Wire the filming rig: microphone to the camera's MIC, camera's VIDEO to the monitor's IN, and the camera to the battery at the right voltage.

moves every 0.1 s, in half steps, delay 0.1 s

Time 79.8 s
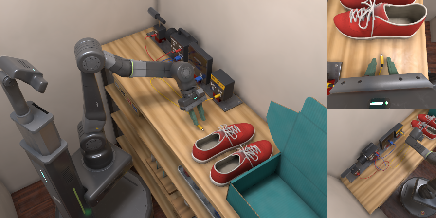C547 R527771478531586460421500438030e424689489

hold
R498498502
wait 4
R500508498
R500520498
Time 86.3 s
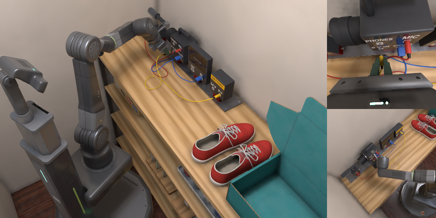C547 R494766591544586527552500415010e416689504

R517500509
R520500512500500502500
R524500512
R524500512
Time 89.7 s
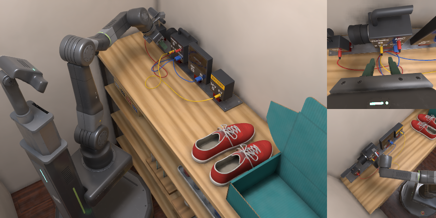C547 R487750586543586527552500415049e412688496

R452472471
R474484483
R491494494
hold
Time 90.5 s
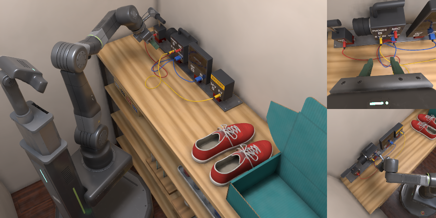C547 R478745581543586526552500415050e407687486

hold
hold
hold
hold
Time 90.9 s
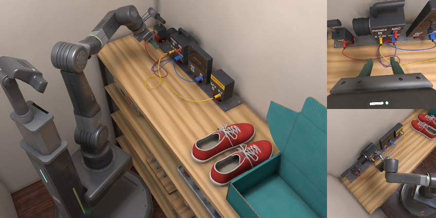C547 R478745581543586526552500415050e407687486

done
